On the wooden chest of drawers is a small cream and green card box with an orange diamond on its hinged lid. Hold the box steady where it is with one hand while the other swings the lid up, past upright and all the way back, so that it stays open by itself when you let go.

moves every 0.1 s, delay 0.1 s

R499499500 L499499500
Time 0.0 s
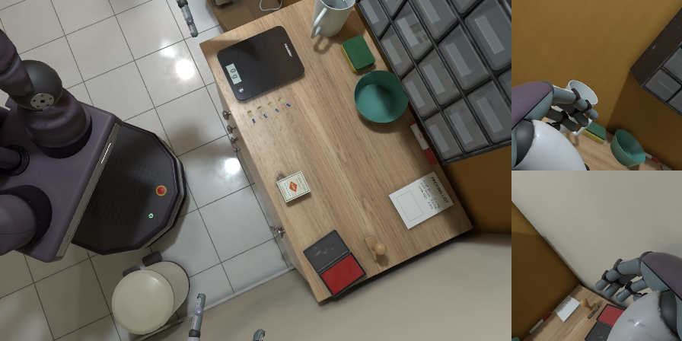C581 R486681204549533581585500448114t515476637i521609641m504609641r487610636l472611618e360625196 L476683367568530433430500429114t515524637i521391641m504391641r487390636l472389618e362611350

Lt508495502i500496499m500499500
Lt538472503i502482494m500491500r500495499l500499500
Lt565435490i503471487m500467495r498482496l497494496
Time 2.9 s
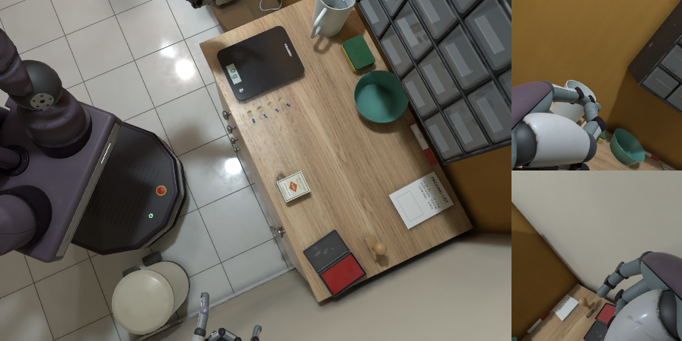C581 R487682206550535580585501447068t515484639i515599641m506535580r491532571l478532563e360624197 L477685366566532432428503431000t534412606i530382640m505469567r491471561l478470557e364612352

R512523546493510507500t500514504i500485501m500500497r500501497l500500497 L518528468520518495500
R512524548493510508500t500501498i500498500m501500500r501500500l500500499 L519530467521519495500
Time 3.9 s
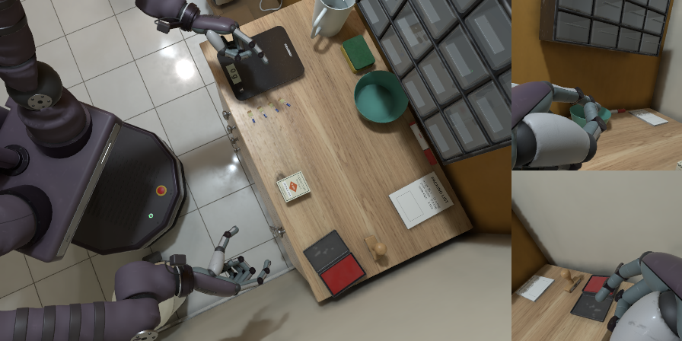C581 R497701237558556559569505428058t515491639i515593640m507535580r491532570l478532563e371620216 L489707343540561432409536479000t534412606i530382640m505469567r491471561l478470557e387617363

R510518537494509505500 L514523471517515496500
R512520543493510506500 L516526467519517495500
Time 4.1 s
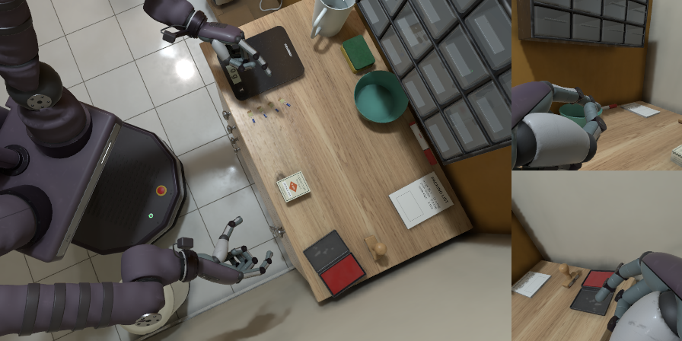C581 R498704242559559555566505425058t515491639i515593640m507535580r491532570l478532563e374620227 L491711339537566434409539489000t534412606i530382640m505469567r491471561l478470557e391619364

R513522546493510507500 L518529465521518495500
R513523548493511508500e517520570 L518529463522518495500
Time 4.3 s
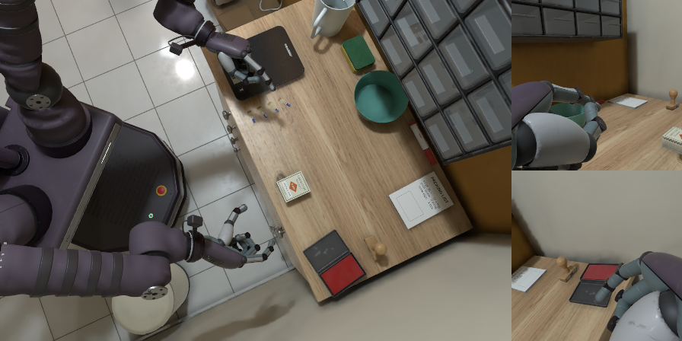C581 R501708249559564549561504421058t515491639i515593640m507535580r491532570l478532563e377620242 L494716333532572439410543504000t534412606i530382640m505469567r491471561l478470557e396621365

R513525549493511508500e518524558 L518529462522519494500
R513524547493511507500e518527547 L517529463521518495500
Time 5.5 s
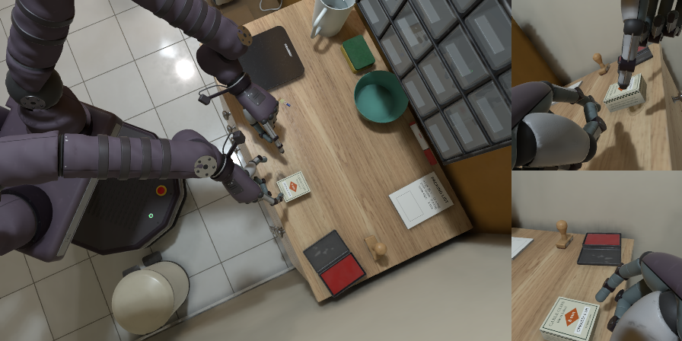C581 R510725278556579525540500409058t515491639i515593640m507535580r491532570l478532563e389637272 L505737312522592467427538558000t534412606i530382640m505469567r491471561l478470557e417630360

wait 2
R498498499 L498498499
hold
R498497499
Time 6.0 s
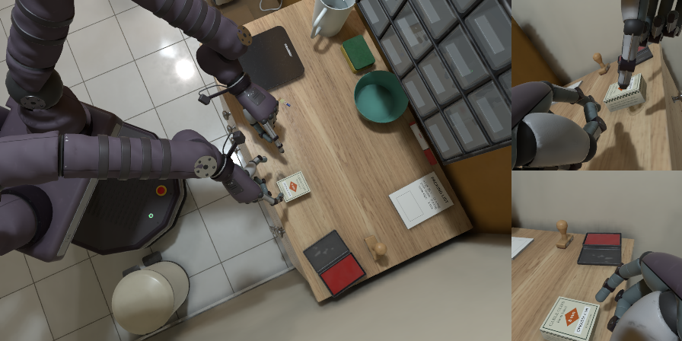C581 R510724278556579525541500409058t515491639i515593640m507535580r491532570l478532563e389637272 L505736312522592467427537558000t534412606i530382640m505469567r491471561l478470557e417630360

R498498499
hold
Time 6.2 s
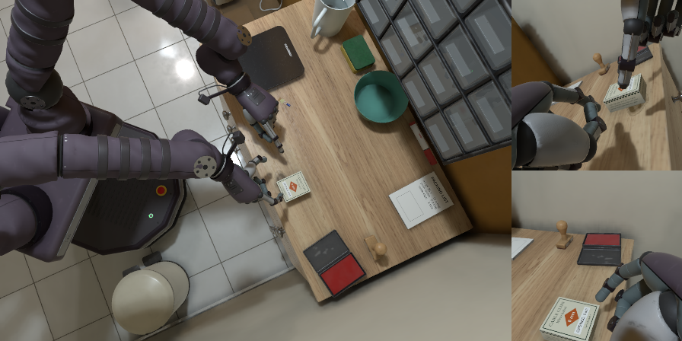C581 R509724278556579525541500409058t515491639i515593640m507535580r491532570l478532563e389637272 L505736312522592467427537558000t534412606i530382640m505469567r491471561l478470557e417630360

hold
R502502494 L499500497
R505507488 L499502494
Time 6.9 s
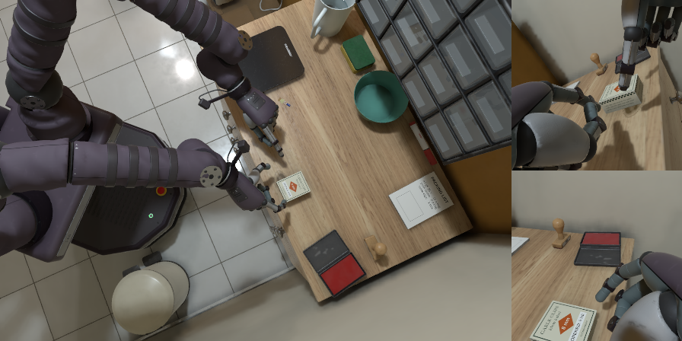C581 R513729273556579525541500409058t515491639i515593640m507535580r491532570l478532563e393639270 L505738309521592467427537558000t534412606i530382640m505469567r491471561l478470557e418631360

R509521494 L500508487
R506518498t500506500i500494500 L500507487
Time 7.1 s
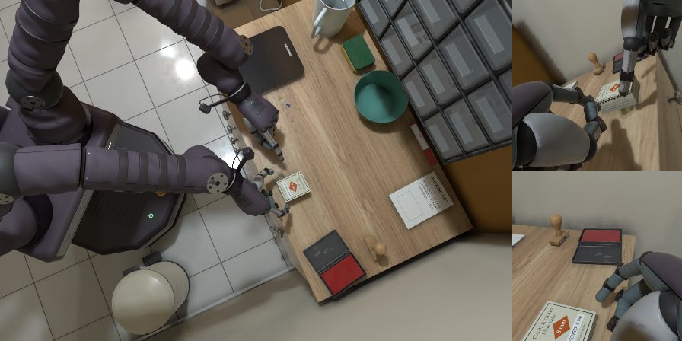C581 R515733271556579525541500409058t515491639i515593640m507535580r491532570l478532563e396642270 L505740306521592467427537558000t534412606i530382640m505469567r491471561l478470557e420632360

R504515500 L501507487
R503510501t500506500i500495500 L501507487
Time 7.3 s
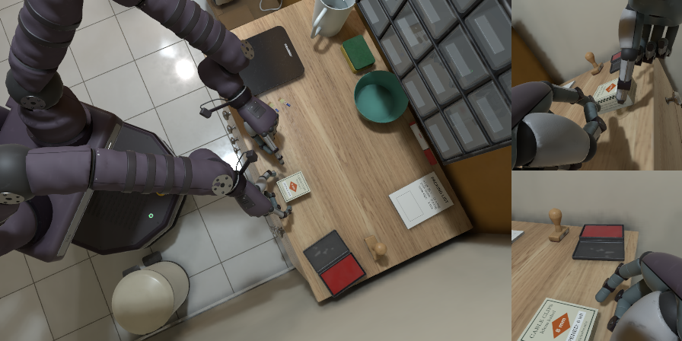C581 R516737270556579525541500409056t515493639i515592640m507535580r491532570l478532563e398645270 L505742304521592467427537558000t534412606i530382640m505469567r491471561l478470557e421633360

R501506501t500505500i500495500 L502507488
R500502500t500504500i500495500 L502505489
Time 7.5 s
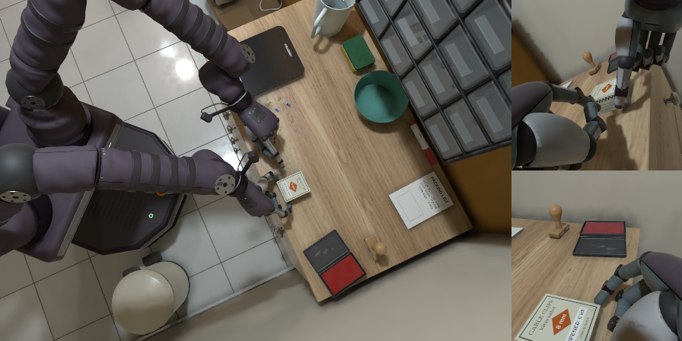C581 R517739271556579525541500409049t515497639i515587640m507535580r491532570l478532563e399647271 L506743302521592467427537558000t534412606i530382640m505469567r491471561l478470557e423634360

Rt500504500i500495500 L502504491
Rt500504500i500495500 L501502493
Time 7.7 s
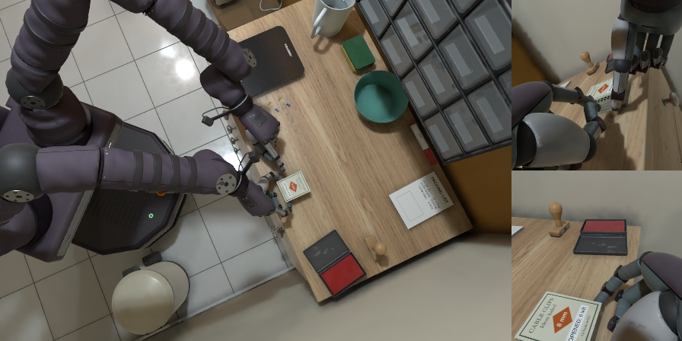C581 R518740271556579525541500409044t515500639i515584640m507535580r491532570l478532563e399647271 L506744300521592467427537558000t534412606i530382640m505469567r491471561l478470557e424636359

Ri500495500 L500501496
Rt500503500i500495500
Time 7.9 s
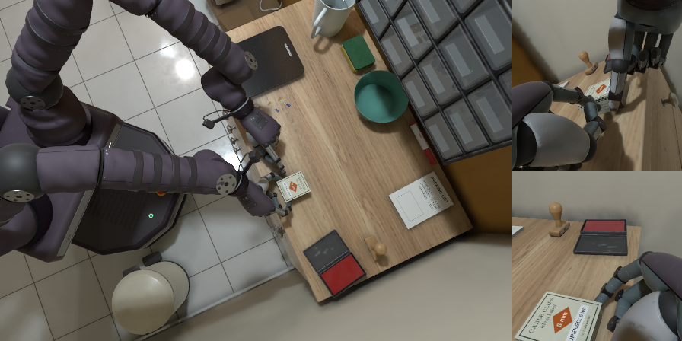C581 R518740271556579525541500409041t515502639i515581640m507535580r491532570l478532563e399647271 L507745298521592467427537558000t534412606i530382640m505469567r491471561l478470557e425636359

Ri500495500
Rt500500501i500498500l500500499
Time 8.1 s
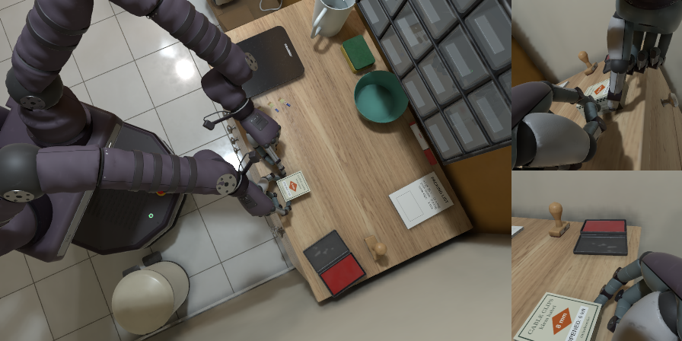C581 R518740271556579525541500409038t515504639i515578641m507535580r491532570l478532563e399647271 L507745298522592467427537558000t534412606i530382640m505469567r491471561l478470557e425637359

Rt500505500i500494499m500500497r500500497l500500498
Rt500510500i501491498m500500496r500500496l500500497 L499499499
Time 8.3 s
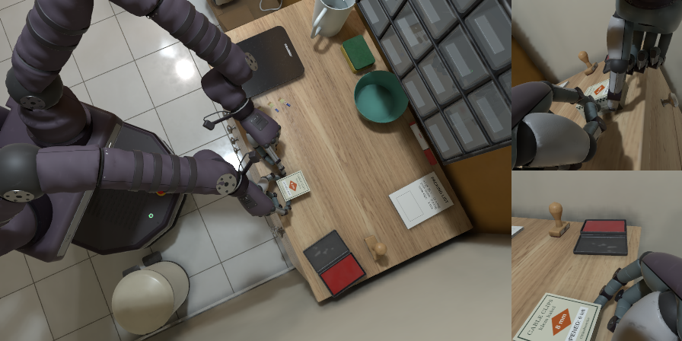C581 R518740271556579525541500409039t515503640i515578641m507535580r491532570l478532562e399647271 L507745298522592467427537558000t534412606i530382640m505469567r491471561l478470557e426637359

Rm500500496l500500497 L501498496
Rt501511499i501489498m500500496r500500496l500501497 L502498494
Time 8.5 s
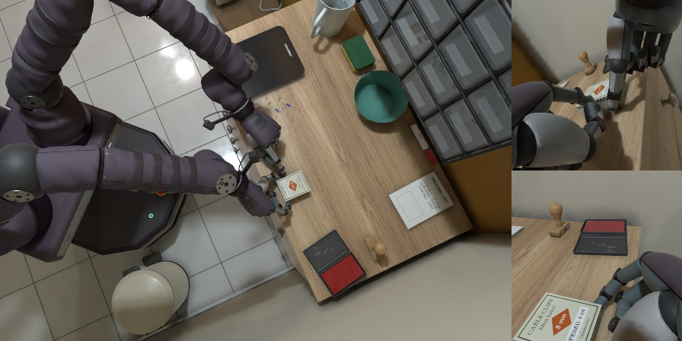C581 R518740271556579525541500409037t515504640i515577640m507535577r491532567l478532560e399647271 L507745298522592467427537558000t534412606i530382640m505469567r491471561l478470557e426637359

Rm500500496l500501497 L502497493
Rm500500496r500501497l500501497 L500496495
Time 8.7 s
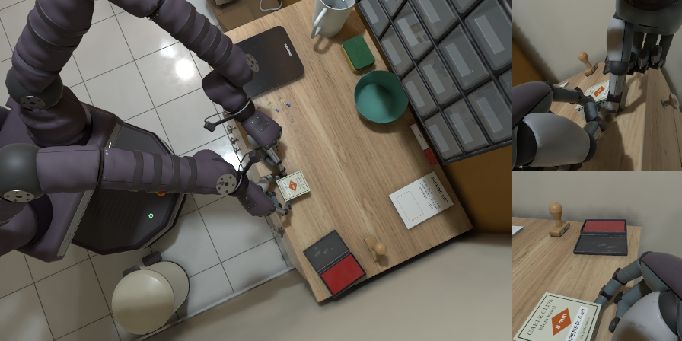C581 R518740271556579525541500409036t515505640i515576640m507535574r491532565l478532558e399647271 L508745297522592467427537558000t534412606i530382640m505469567r491471561l478470557e426637359

Rt500510500m500500496r500501497l500501497 L500493497
L499490498
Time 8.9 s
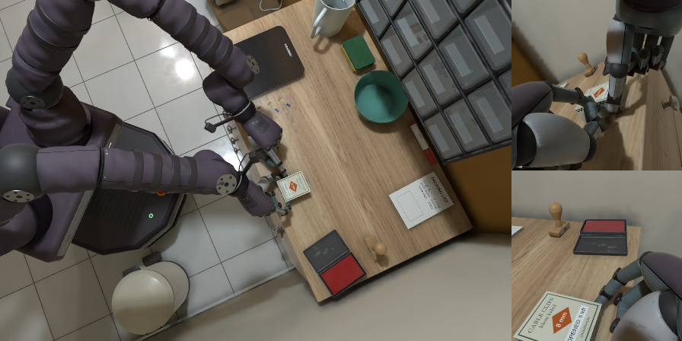C581 R518740271556579525541500409035t516506639i515577640m507535571r491533563l478533556e399647271 L508745296521592467427537558000t534412606i529383641m505469567r491471561l478470557e426637358

Rt499509500m500501496r500501497l500501497 L500487499
L501485500i500497499
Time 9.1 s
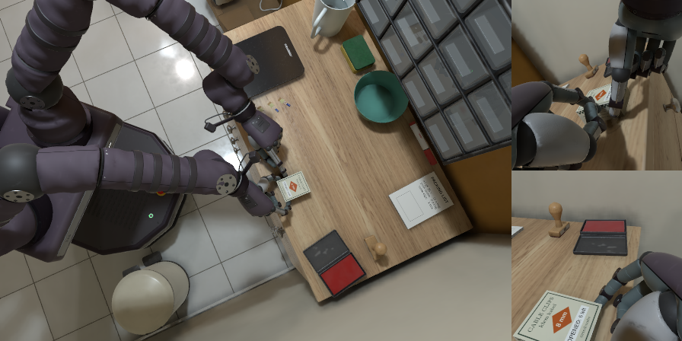C581 R518740271556579525540500409036t516506640i515577640m507536569r491534561l478534554e399647271 L508742296521592467427537558000t534412606i529384641m505469567r491471561l478470557e425635358

Rr500501498l500501498 L504483501
Rm500502498r500502498l499501499 L507482502i501497499
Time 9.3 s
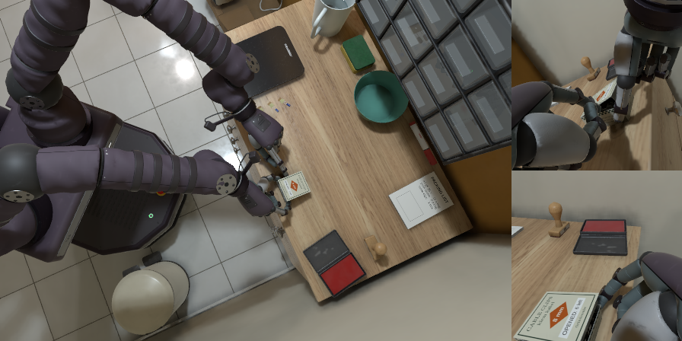C581 R518740271556579525540500409036t516506640i515577640m507536567r491534560l478534553e399647271 L508740296522592467427538558000t534412606i529384641m505469567r491471561l478470557e424635357

L510483503
L513484504
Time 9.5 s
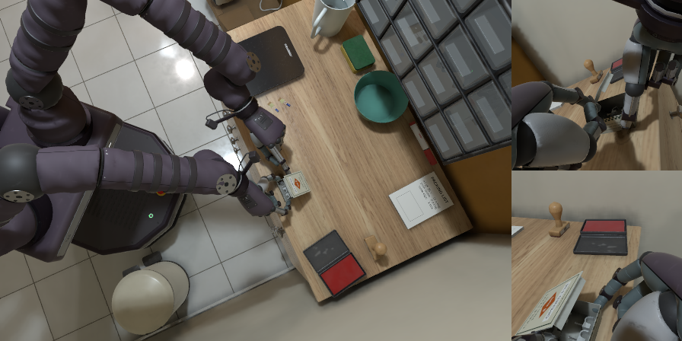C581 R518740271556579525541500409037t515505640i515577640m507537566r491536558l477535552e400647271 L510737296522592467427538558000t534412606i530382640m505469567r491471561l478470557e423633357

L516486504i500501500
L518488504
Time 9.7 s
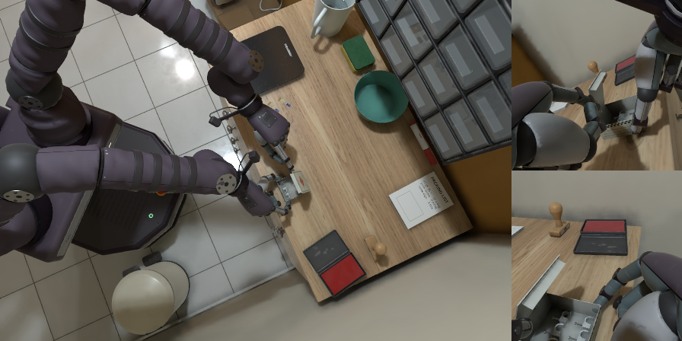C581 R518740271556579525541500409037t515505640i515577640m507538565r491536558l477535552e399647271 L513735297521592467427538558000t534412606i530381640m505469567r491471561l478470557e422632355

L520492504
L521496503
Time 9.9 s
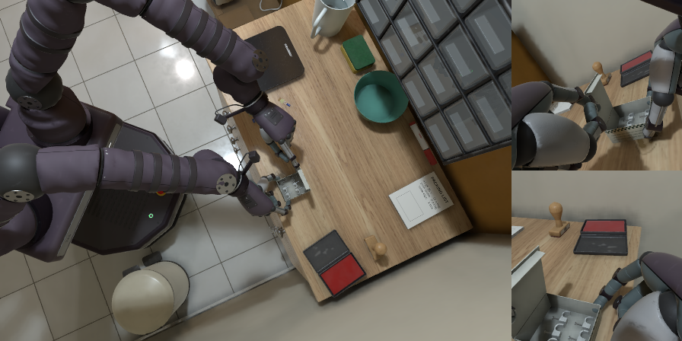C581 R518740271556579525541500409037t515505640i515577640m507538565r491536558l477535552e399647271 L516733298521592467427537558000t534412606i530383640m505469567r491471561l478470557e423632354

L521500502
L519503502
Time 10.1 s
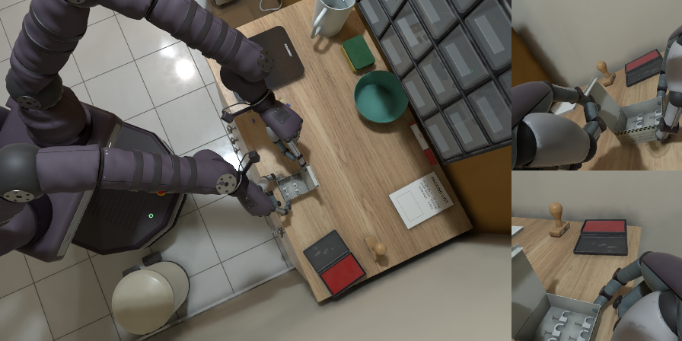C581 R518740271556579525541500409037t515505640i515577640m507538565r491536558l477535552e399647271 L522732299521592467427537558000t534412606i530383640m505469567r491471561l478470557e426634352

L517505502
L514506503
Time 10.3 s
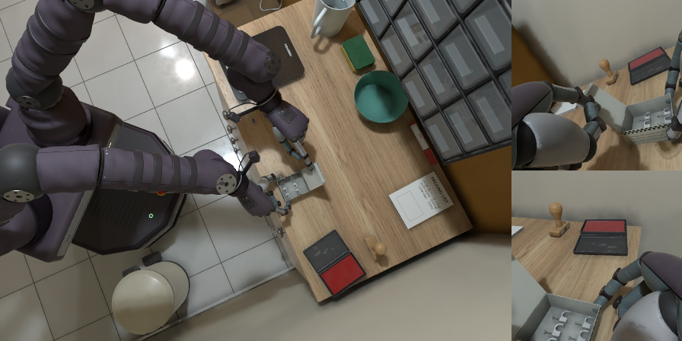C581 R518740271556579525541500409037t515505640i515577640m507538565r491536558l477535552e399647271 L524733299521592467427537558000t534412606i530383640m505469567r491471561l478470557e427635351

L510506502
L507506501
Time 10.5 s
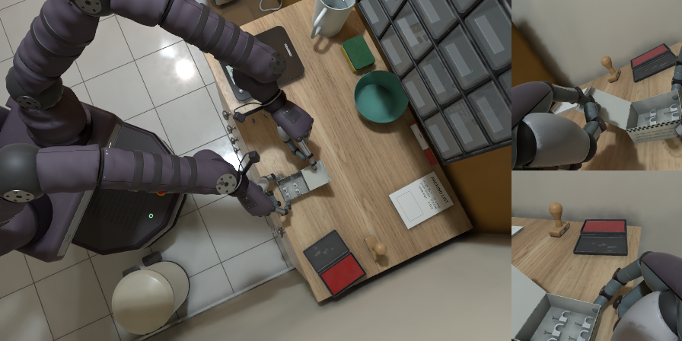C581 R518740271556579525541500409037t515505640i515577640m507538565r491536558l477535552e399647271 L528735300521592467427537558000t534412606i530383640m505469567r491471561l478470557e430638351

L504505501
L502503501
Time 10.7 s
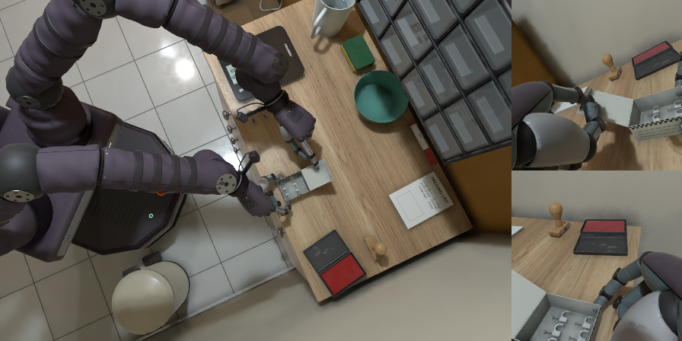C581 R518740271556579525541500409037t515505640i515577640m507538565r491536558l477535552e399647271 L529736300521592467427537558000t534412606i530383640m505469567r491471561l478470557e431639351

hold
L499500499
